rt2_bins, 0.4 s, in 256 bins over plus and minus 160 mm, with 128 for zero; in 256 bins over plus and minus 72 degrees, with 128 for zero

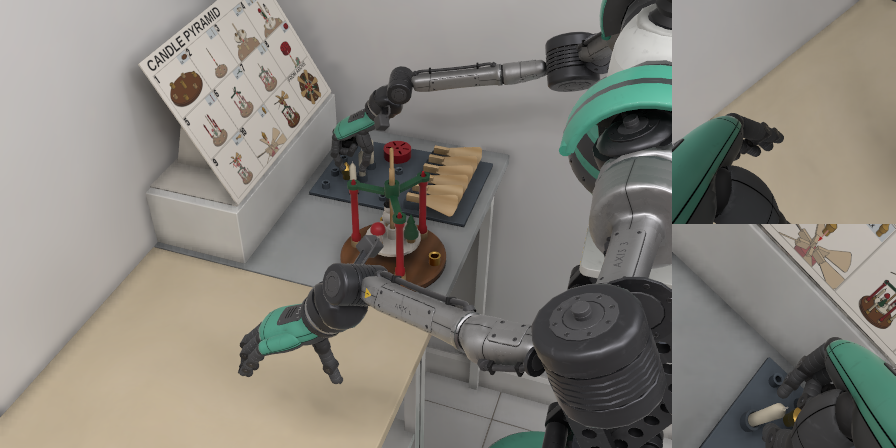R 572 -317 81, 0 0 -100, 99 12 0, 15, tips 15 25 124, 15 68 126, 6 43 75, -10 40 66, -22 39 60. L 406 358 227, -1 0 -100, -100 0 1, 96, tips 15 12 123, 21 -106 124, 4 -106 125, -13 -107 122, -28 -104 102. Base. Camera 45 1028 1075, 31 -72 -62, -93 -35 -6

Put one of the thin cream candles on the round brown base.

0 128 128 123 128 128 128 247 128 132 128 129 122 128 128 128 128 128 128 128 128 128 128 128 128 128 128 128 128 0 128 128 128 128 128 128 128 128 128 128 128 128 128 128 128 128 128 128
